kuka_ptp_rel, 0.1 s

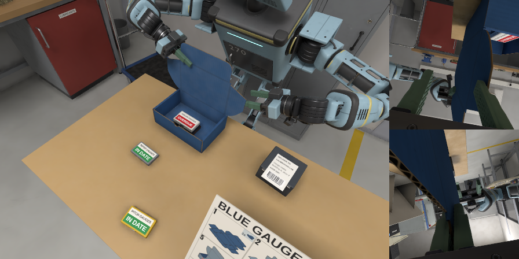R joints 132 55 -87 116 139 -42 -45, 465 -65 238, 0 91 -41, -100 1 1, 3. L joints 106 75 -70 121 147 -51 -66, 428 177 179, 1 -94 -34, 100 0 2, 56. Torso joints 313. Base. Camera 1000 363 712, -50 -37 -79, -62 79 3

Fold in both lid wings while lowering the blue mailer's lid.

R: GRIP(0.0)
L: PTP_REL {A1 1.21, A2 -2.05, A3 -1.07, A4 -1.93, A5 -0.46, A6 -0.02, A7 0.32}
L: GRIP(56.5)
